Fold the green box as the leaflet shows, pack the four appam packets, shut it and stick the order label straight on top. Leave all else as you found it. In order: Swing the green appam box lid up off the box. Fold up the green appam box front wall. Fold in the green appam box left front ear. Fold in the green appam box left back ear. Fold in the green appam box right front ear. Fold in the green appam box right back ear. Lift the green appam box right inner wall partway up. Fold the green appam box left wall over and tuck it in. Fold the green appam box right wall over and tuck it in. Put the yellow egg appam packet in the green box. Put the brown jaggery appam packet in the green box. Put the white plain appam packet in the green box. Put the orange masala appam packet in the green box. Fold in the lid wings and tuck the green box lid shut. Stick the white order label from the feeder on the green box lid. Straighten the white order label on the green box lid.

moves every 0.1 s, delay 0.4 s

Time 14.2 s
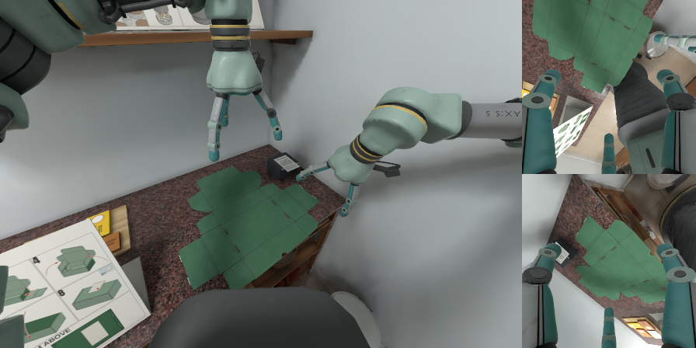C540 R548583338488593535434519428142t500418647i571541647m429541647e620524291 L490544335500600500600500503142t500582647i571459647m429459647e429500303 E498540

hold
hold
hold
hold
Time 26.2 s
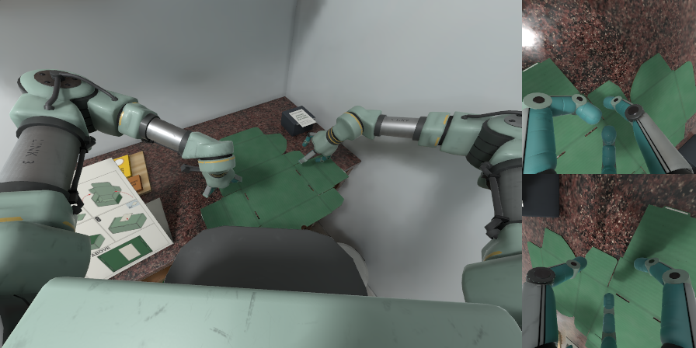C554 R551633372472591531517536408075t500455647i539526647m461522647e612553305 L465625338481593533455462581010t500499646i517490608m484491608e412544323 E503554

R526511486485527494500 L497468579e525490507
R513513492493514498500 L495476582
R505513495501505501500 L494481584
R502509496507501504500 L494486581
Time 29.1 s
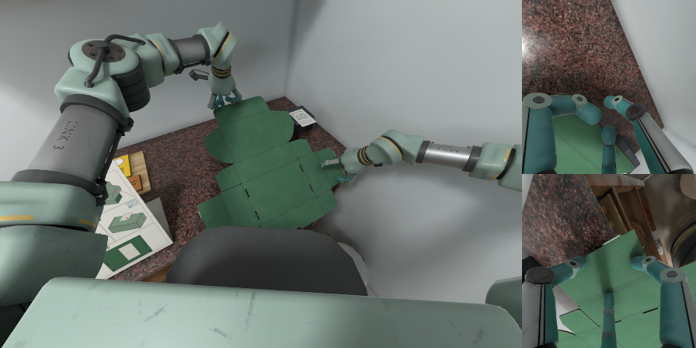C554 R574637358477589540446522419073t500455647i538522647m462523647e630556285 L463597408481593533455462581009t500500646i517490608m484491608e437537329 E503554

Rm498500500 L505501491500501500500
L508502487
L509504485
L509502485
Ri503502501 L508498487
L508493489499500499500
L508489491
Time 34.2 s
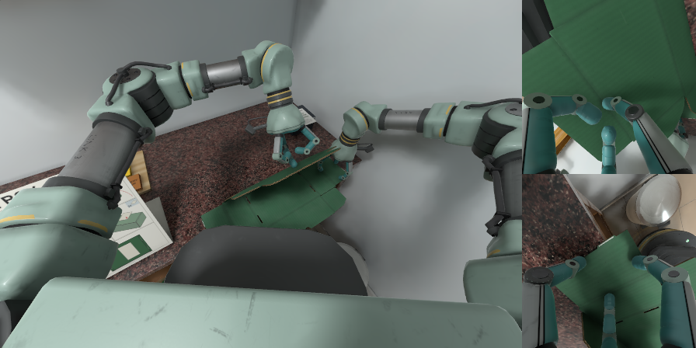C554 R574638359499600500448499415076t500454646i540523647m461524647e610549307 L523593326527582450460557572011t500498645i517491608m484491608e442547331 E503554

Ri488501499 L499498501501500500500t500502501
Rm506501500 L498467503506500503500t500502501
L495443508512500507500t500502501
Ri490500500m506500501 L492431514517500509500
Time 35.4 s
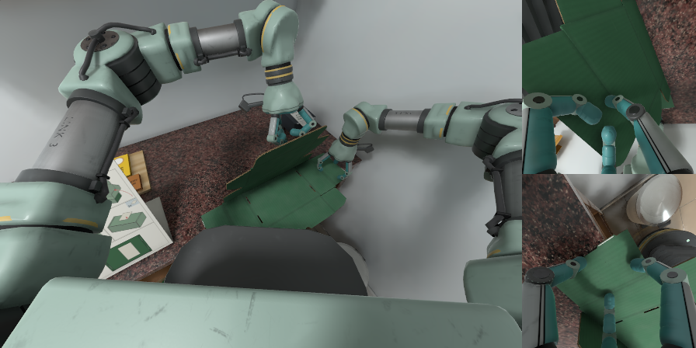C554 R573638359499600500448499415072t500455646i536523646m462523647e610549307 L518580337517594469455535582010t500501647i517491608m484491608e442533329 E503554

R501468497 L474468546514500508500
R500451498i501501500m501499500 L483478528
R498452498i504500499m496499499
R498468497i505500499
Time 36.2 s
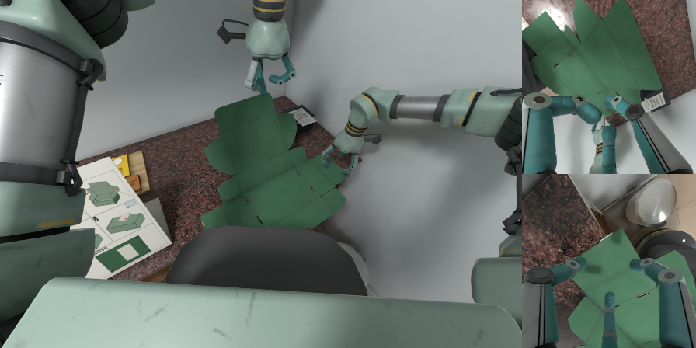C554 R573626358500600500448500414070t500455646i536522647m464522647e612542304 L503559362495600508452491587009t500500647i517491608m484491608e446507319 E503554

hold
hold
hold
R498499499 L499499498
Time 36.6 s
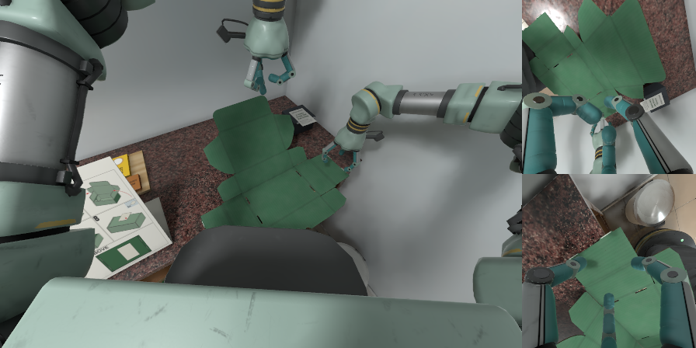C554 R573624358500600500448500414073t500455646i538522647m461522647e612540304 L503559363495600508452491587009t500500647i517491608m484491608e446507319 E503554

L499499498
hold
hold
hold
B499500501
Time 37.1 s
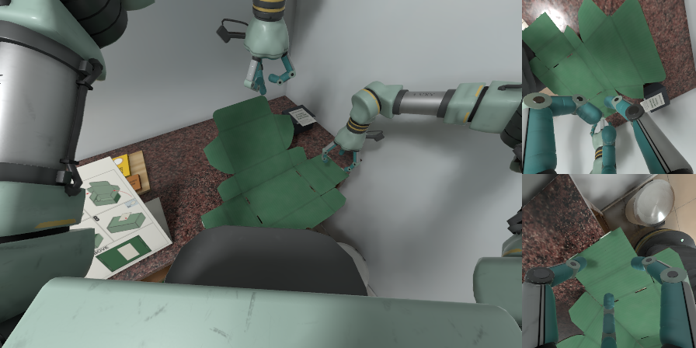C554 R573624358500600500448500414073t500455646i538522647m461522647e612540304 L503559363495600508452490587009t500500647i517491608m484491608e446507319 E503554

B496499509
B490496523
B483493539
B477491553
B472490563
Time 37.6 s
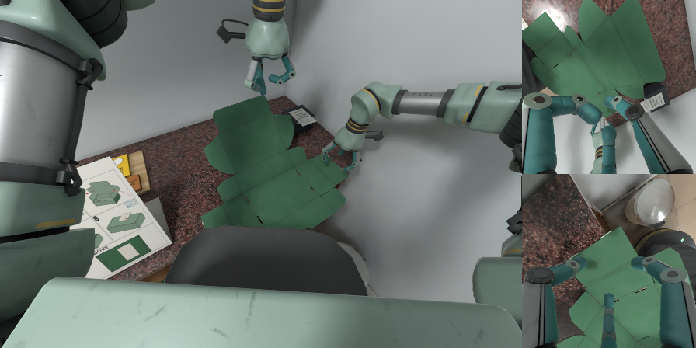C554 R573624358500600500448500414073t500455646i538522647m461522647e612540304 L503559363495600508452491587009t500500647i517491608m484491608e446507319 E503554

B469488571
B468487574
B468487574
B470488569
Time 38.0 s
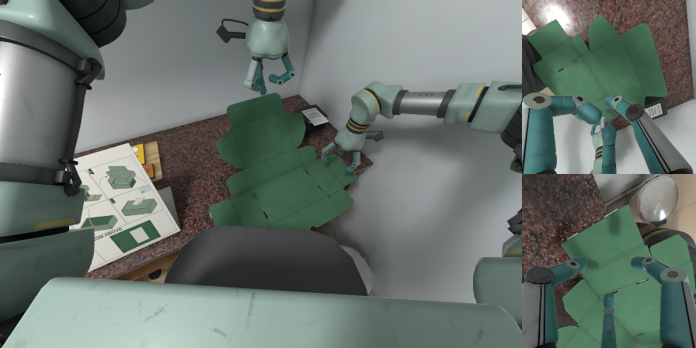C554 R573624357500600500448500414073t500455646i538522647m461522647e612539302 L503560362495600508452491587009t500500647i517491608m484491608e446507318 E503553

B473490561
B478492549
B484495536
B492497520
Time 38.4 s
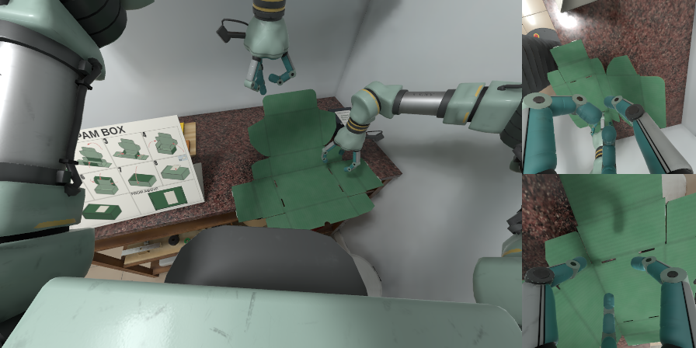C554 R573624358500600500448500414073t500455646i538522647m461522647e612540304 L503559363495600508452491587009t500500647i517491608m484491608e447507320 E503554

hold
hold
hold
hold
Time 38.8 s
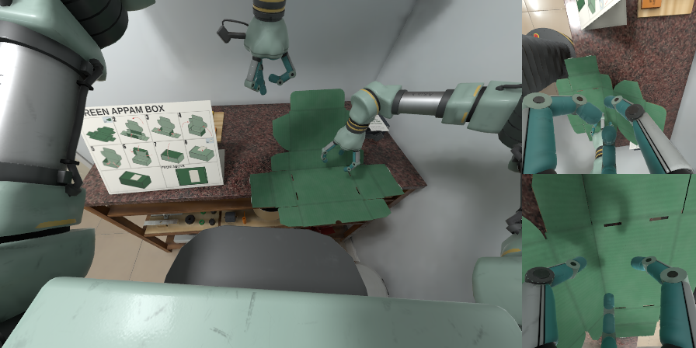C554 R573624359500600500448500414073t500455646i538522647m461522647e612540305 L503559363495600508452490587009t500500647i517491608m484491608e447508321 E503554

hold
hold
hold
hold
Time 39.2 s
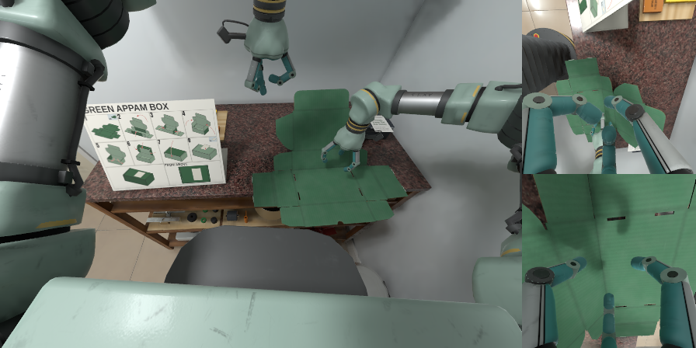C554 R573625358500600500448500414073t500455646i538522647m461522647e612540304 L503560363495600508452491587009t500500647i517491608m484491608e446507319 E503554

hold
hold
hold
hold
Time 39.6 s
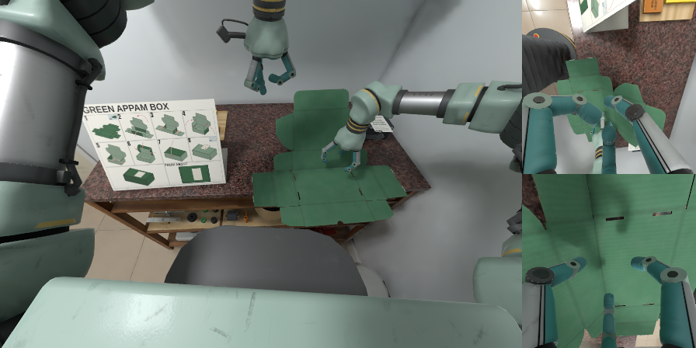C554 R573624358500600500448500414073t500455646i538522647m461522647e612540304 L503559363495600508452490587009t500500647i517491608m484491608e446507320 E503554

E491500
E468498
E437495
E412493
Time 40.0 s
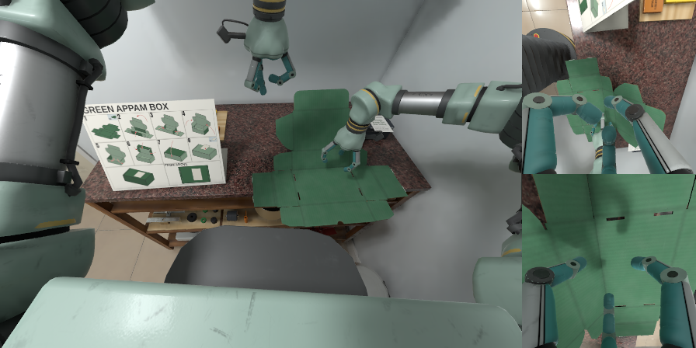C554 R573624358500600500448500414073t500455646i538522647m461522647e612540304 L503560363495600508452491587009t500500647i517491608m484491608e446507319 E503554

E405493
E421494
hold
hold
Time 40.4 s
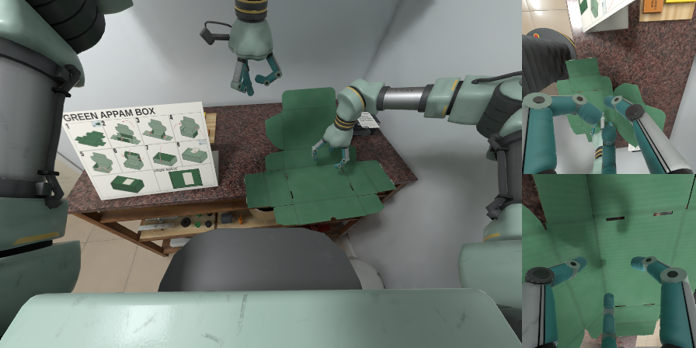C553 R560624365500600500457500410073t500455646i538522647m461522647e604540315 L489560362494600508443491582009t500500647i517491608m484491608e438507313 E497553

hold
hold
hold
hold
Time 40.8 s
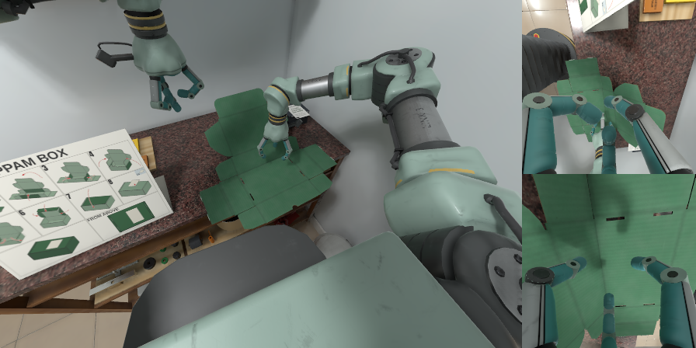C552 R512625376500600500491500400073t500455646i538522647m461522647e570540344 L446560350492600505419491558009t500500647i517491608m484491608e414508286 E477552

hold
R501500497500497500500t500507500i494496500m506497500 L514514489499518500500
R503502497500493500500t500502500i499499500m501499500 L528530479499536501500
R505503496500490500500t500509498i488493497m512493497 L541544472498551501500
R505504496500489500500t500503500i497498500m503498500 L545549469498556502500
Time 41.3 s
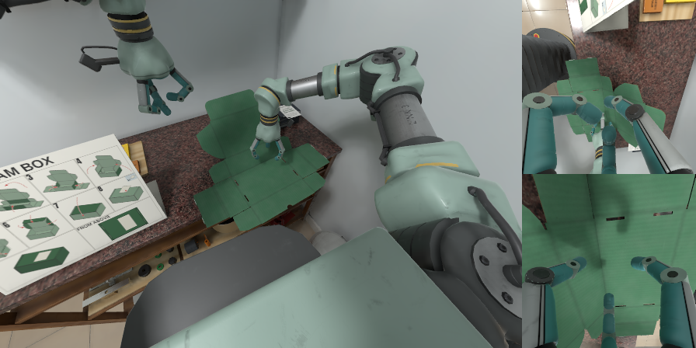C552 R508625376500600500493500400073t500455646i538522647m461522647e567540346 L443560348492600505417491556009t500500647i517491608m484491608e413508284 E476551

R505503495500489500500t500504500i496498500m504498500 L546551469498558501500
R505504495500488500500t500503501i498499501m502499501 L546552470498559501500
R505503495500488500500t500504501 L545553471497559501500
R505503495500488500500t500512497i484491495m516491495 L545553471497559501500
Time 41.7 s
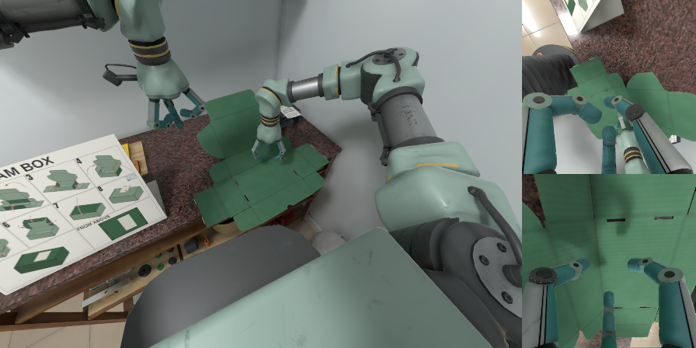C552 R509626376500600500500500400058t500462646i531518646m468518645e568541346 L451569343493600506442491581009t500500647i517491608m484491608e411511285 E476551

R505503495501489500500t500501500i499500500m501500500 L545552470497559501500
R505504495501489500500 L546551469498560501500
R504504496500489500500i507504502 L547550468498560501500
R504505496500489500500 L547549467498559501500
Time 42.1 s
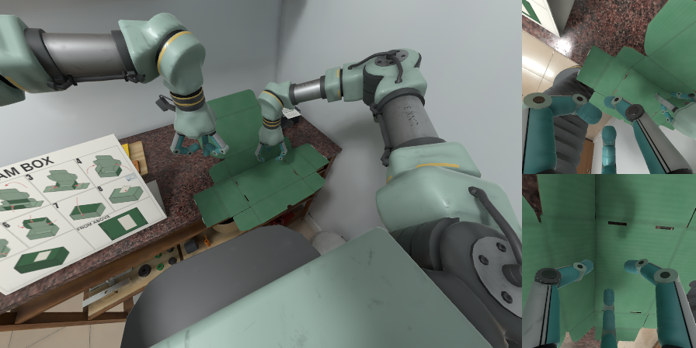C552 R510627375500600500513500401051t500466647i529517646m471517646e569541346 L466586335495600507502493600009t500500647i517491608m484491608e411518289 E476551

R504505497500489500500 L547548466497559501500
R504505497500489499500 L547548467497559501500
R504506497500488499500 L547550468497559501500
R504506497500488500500 L546552471498559501500
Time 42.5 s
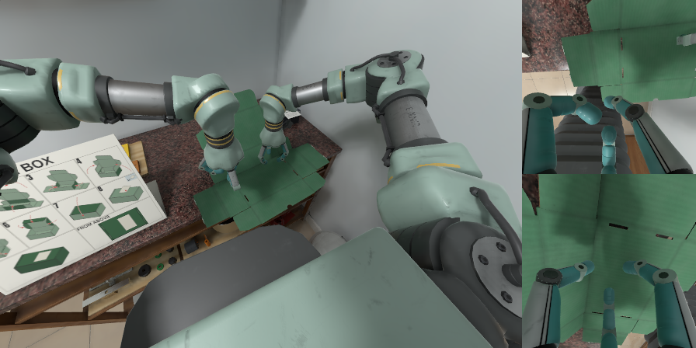C552 R512629374499600500525500403049t500467646i528516646m472516646e570542345 L480602326498600507562496578009t500500647i517491608m484491608e417526294 E476551

R503507498501488500500 L544555474498559501500
R503506498501489500500 L541558477498559501500
R503507498500489500500 L539561481498559501500
R503506498500489500500e498505501 L536559484498557501500e541549504
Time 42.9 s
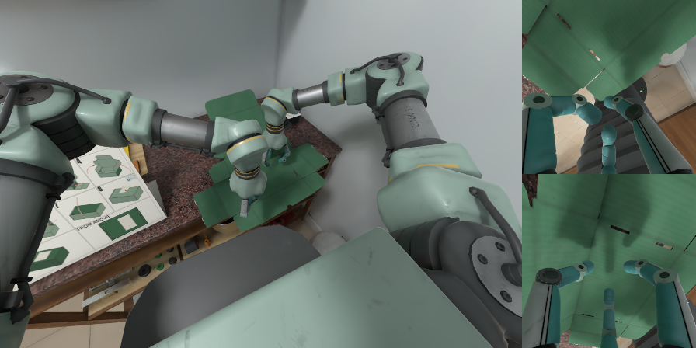C552 R513631373500600500537500407050t500467646i528517646m472517646e571542345 L495618316500600504597499526009t500500647i517491608m484491608e429534300 E476551

Re498502501 L526544489499542500500e528542502
R501502499
L505509496
L501501497500503500500
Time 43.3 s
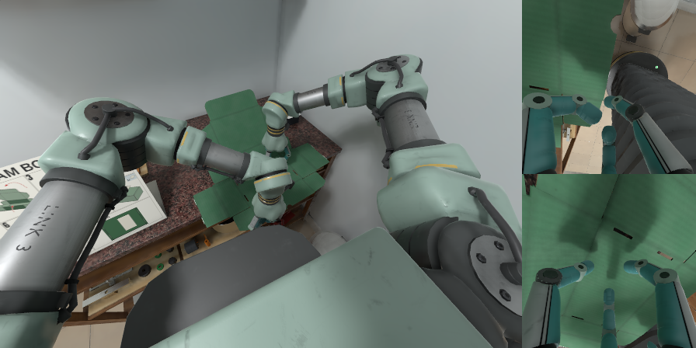C552 R514634373500600500548500412050t500467646i528517646m472517646e571544345 L508637309500600501593501463009t500500647i517491608m484491608e444545304 E476551

hold
hold
hold
L499499499
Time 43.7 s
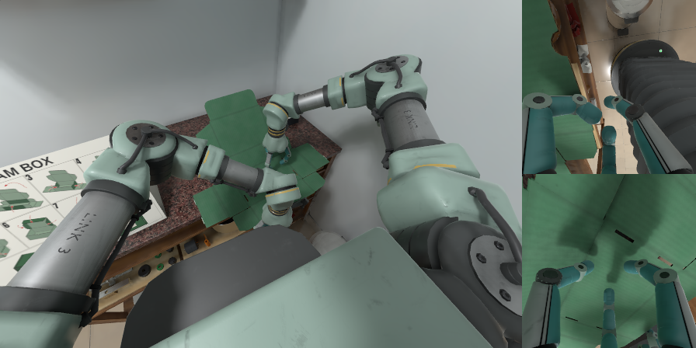C552 R514635373500600500552500415050t500467646i528517646m472517646e571544345 L513646307500600500579500438009t500500647i517491608m484491608e451555304 E476551

hold
L498499500
hold
hold
hold
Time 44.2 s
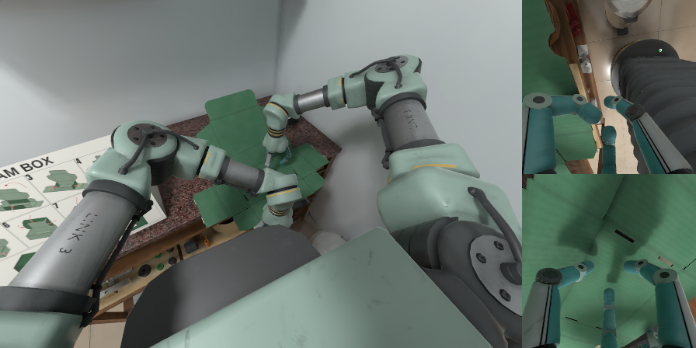C552 R514635373500600500552500415050t500467646i528517646m472517646e571544345 L513646307500600500578500438009t500500647i517491608m484491608e451555304 E476551

L499499499
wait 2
R500503498 L497499503
R500507498 L494499508
R500511498 L492499512
R499513499 L491498513
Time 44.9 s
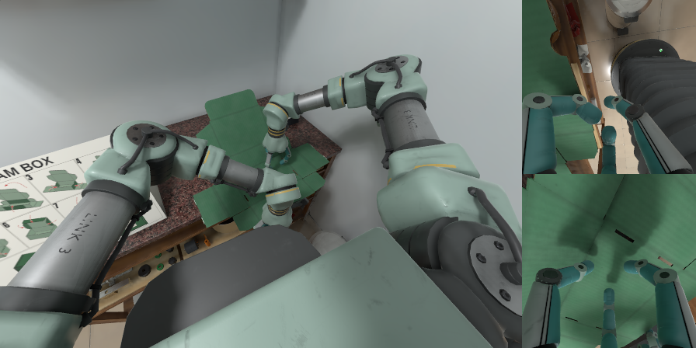C552 R514635373500600500552500415050t500467646i528517646m472517646e571544345 L513646308500600500579500438009t500500647i517491608m484491608e451555304 E476551

R499513499 L491498514
R500512499 L491497513
R500510498 L492487512
Rm499499501 L493477510
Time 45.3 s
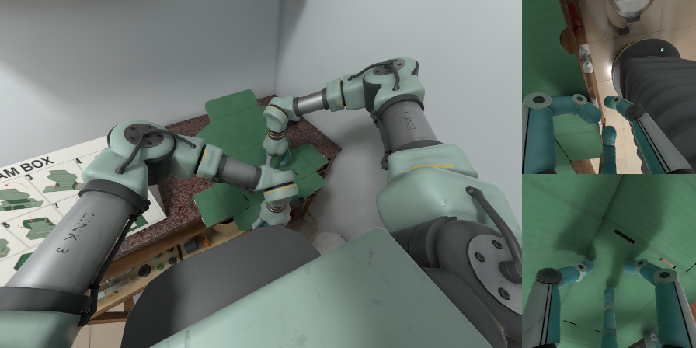C552 R515637373500600500552500415050t500467646i528517646m472517646e571545346 L511646310500600500579500438009t500500647i517491608m484491608e450555304 E476551

Rt500503500i498498500m502498500 L493467510
Rt500507498i492495498m508494498 L492462512
Rt500512497i486491496m514491496 L490461516t500496498
Rt500512496i485491495m514491495 L489462520t500495497
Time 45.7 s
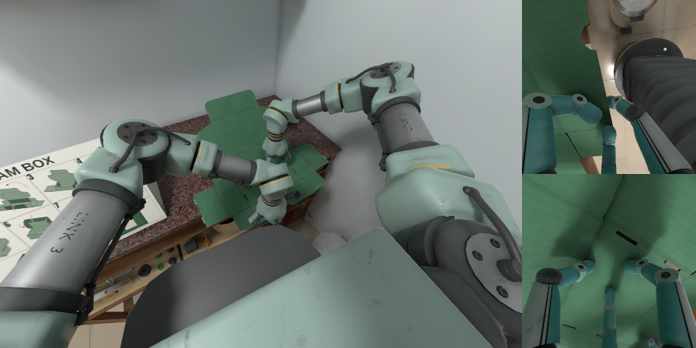C552 R514639374500600501552501415050t500467646i529517646m472517646e570547347 L509644315500600500579500438009t500500647i517491608m484491608e448554305 E476551

Rt500505498i491494498m507496498 L486467525t500494497
Rt500499501i501500502m498501502 L483472528t500494496
Rt500496502i507503504m493504504 L481479532t500493496
Rt500495503i508505505m492505505 L479486534t500493496
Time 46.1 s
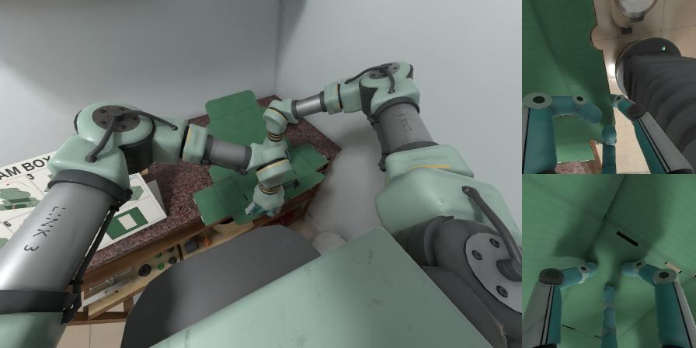C552 R514639375499600501552501415033t500474644i521513643m480512643e570547347 L506634318500600500578500438012t500504649i517491608m484491608e445547305 E476551

Rt500494503i510506505m491506505 L478495535t500493496
Rt500494503m491506505 L478503535t500493496
Rt500494503i509505504m491506504 L479512533t500493496
Rt500494502i508504503 L481520531t500493496
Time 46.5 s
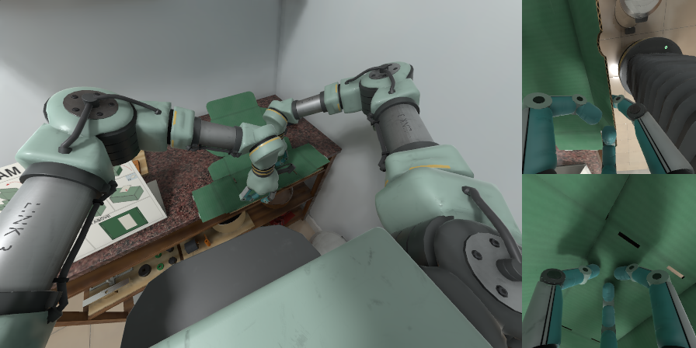C552 R514640375499600501552502415024t500476643i515509641m484508641e570547347 L502626326500600500578500438011t500502648i517491608m484491608e441541304 E476551

Rm493505503 L484528525
L486532519t500496498
Ri507505503 L490526512
Rt500495502 L492519508
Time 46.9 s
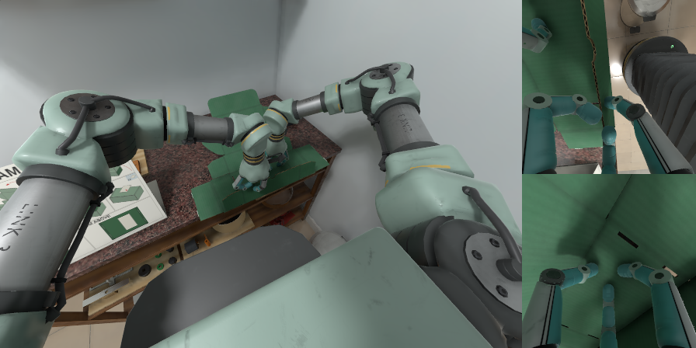C552 R514640375499600502552502415032t500474644i520512644m480511644e570547347 L496627337500600500578500438010t500499646i517491608m484491608e439542304 E476551

Rm494505502
L493512506t500501502
L496499500t500502503
Rm495504502 L500487492t500503504
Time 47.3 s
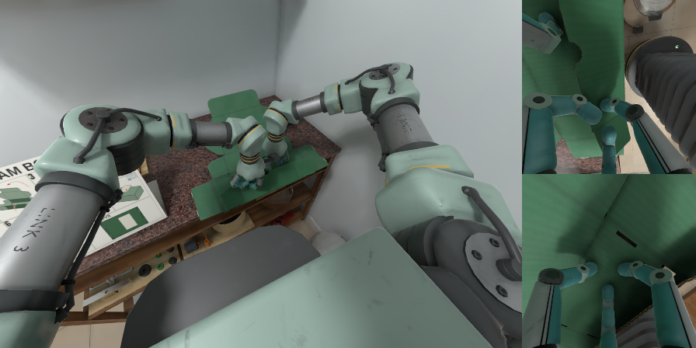C551 R514640375499600502552502415036t500471645i522512644m478511644e570547348 L493633342501600500578499438013t500494642i517491608m484491608e439547305 E476551

L507478482t500503504
L515473471t500505504
L522476462t500505504
L523482459500497500500t500505503
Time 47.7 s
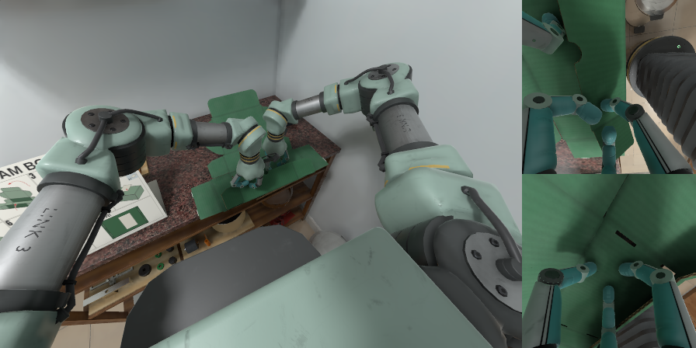C551 R514639375499600501552502415038t500471645i522513644m477513644e569548348 L493633343500600501578500438012t500495643i517491608m484491608e440548306 E476551

L516490463500482500500e498495499
L505494471500464500500t500499499
L496497476499449499500t500498498
L492498480500442499500t500498498
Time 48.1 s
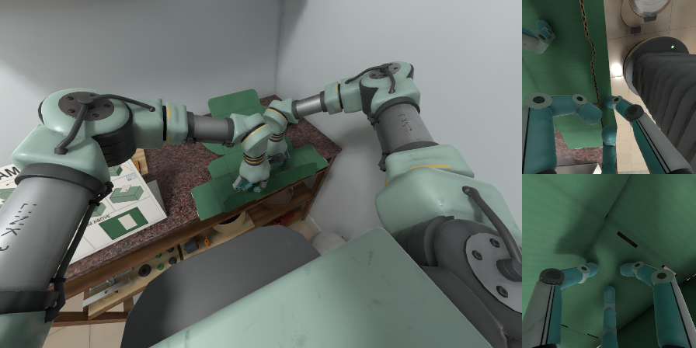C552 R514639374499600501552501415038t500473645i522514644m477514644e570547347 L498626334500600500579500438010t500501648i517491608m484491608e439541304 E476551

L491498480500439500500
L491498481500438500500
L491498481500438500500
L490499481500438500500
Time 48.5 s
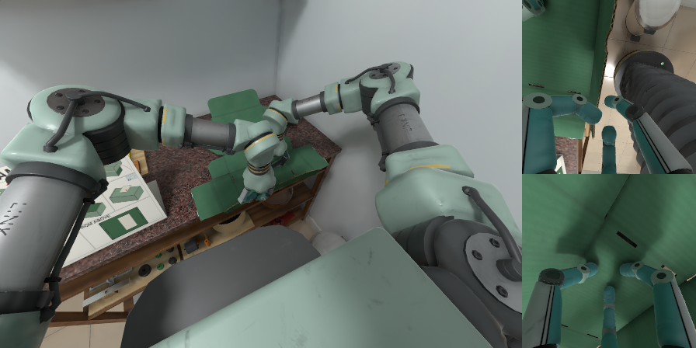C552 R514639374499600501552501415038t500472645i522514644m477514644e570547347 L500624324500600501595500470009t500501647i517491608m484491608e438540304 E476551

L486500480500438501500
L481502479501438502500
L476504479502438503500e476517495
L474505479502439504500
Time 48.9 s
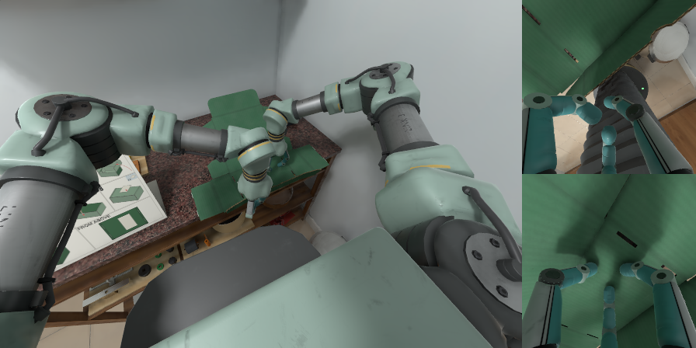C552 R514639374499600501552501415038t500472645i522514644m477514644e570547347 L497623319500600501594500535009t500500647i517491608m484491608e433542303 E476551

L472506479502439504500
L471505479502439505500
L471506478502438505500
L471506478502438505500
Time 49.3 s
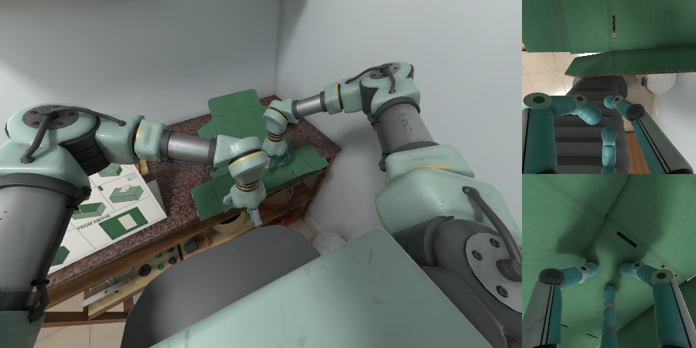C552 R514639374499600501552501415038t500472645i522514644m477514644e570547347 L491624312497600501552500586009t500500647i517491608m484491608e427545302 E476551

L471506478502438505500
L471506479502439505500
L471506479502439505500
L472505480502442505500
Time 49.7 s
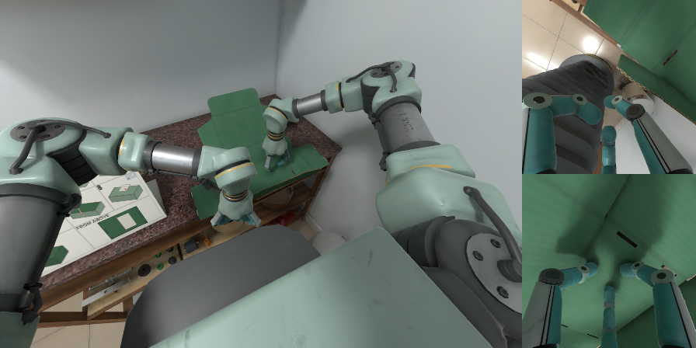C552 R514638374499600501552501415038t500472645i522514644m477514644e571546347 L482625306492600500489499599009t500500647i517491608m484491608e420550300 E476551

L480504485501457504500
L488502491501475502500
hold
hold
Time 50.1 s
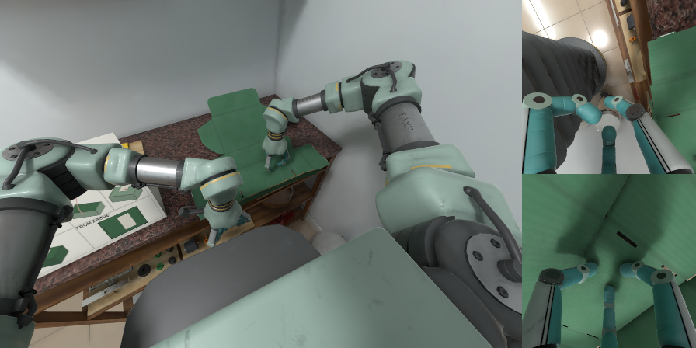C552 R514638374499600501552501415038t500472645i522514644m477514644e571546347 L473627299489599496430495571009t500500647i517491608m484491608e412557297 E476551

hold
hold
hold
hold
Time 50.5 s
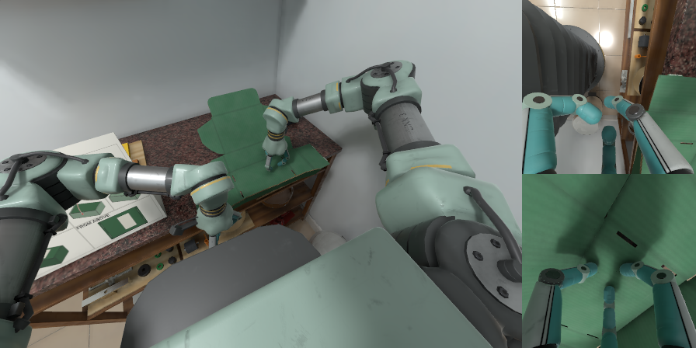C552 R514638374499600501552501415038t500472645i522514644m477514644e571546347 L469628296488599493413493548009t500500647i517491608m484491608e407561294 E476551

L501499500
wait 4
Lt500504502i501499504m499499504
Lt500524507i508495521m491495521
Lt500549508i529483537m471483537
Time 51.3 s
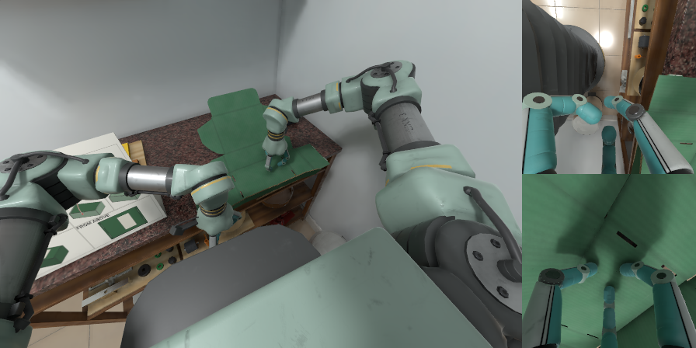C552 R514638374499600501552501415038t500472645i522514644m477514644e571546347 L469628296488599493412493548009t500500647i517491608m484491608e407561294 E476551

Lt500567500i543475533m457475533
Lt500557493i545474516m455474516
hold
Lt500514495
hold
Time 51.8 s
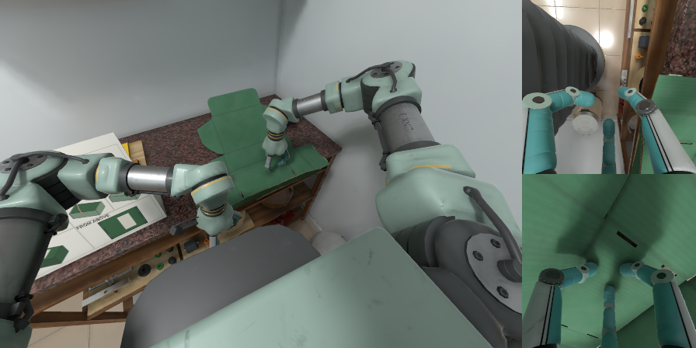C552 R514638374499600501552501415038t500472645i522514644m477514644e571546347 L469628296488599493412493548059t500536655i533481639m467481639e407561294 E476551

hold
L491504510500502500500
L482509521500504500500
L474512530500505500500
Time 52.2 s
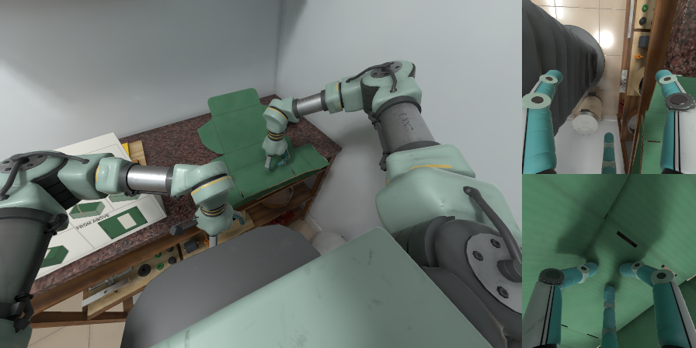C552 R514638374499600501552501415038t500472645i522514644m477514644e571546347 L469628296488599493412493548142t500582647i570459647m430459647e407561294 E476551

L472512534500506500500
L473507536500505500500
L476501538500504500500
L482494540m499500500
L489489542
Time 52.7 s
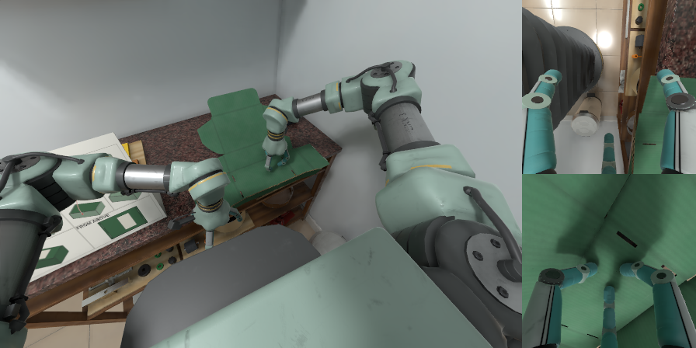C552 R514638374499600501552501415038t500472645i522514644m477514644e571546347 L465630301488599493414493550142t500582647i570459647m430459647e405561293 E476551

L500488543
L511488542
L522491538
L531493532m497500499
